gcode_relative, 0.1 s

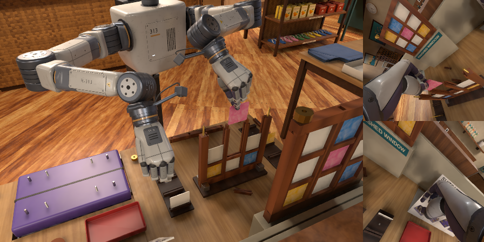R 656 -368 242, 0 0 -100, 97 -26 0, 3, tips 15 34 124, 16 59 125, 7 43 74, -10 40 66, -21 39 59. L 628 -93 317, 14 24 -96, -98 15 -11, 0, tips 15 -40 124, 17 -52 126, 7 -45 63, -10 -43 56, -22 -42 51. Base. Camera 1019 -579 719, -64 48 -60, 61 79 -3

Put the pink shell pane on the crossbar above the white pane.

T1 G91 G1 X0.0 Y0.0 Z0.0 A0.0 B0.0 C0.0 S2.8
T2 G91 G1 X0.0 Y-0.2 Z-4.6
